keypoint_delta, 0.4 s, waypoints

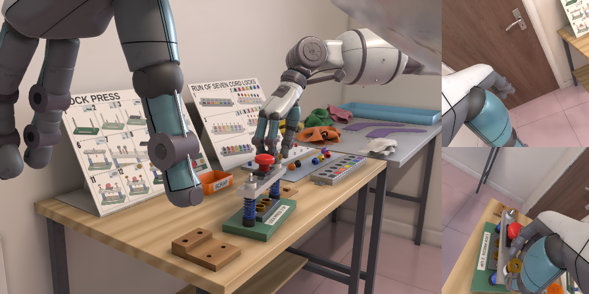R 138 246 931, -1 100 2, -73 0 -68, 31, tips 22 32 153, 34 84 154, 9 84 155. L -86 80 269, 0 100 0, 88 0 -47, 119, tips 22 14 152, 30 -130 154, 6 -130 154. Base. Camera 387, 0 24 97, 100 -2 0

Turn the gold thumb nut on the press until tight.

R498500503466499517539500476t500500500i500500500m500500501 L499500500501501500501501500 B500500500
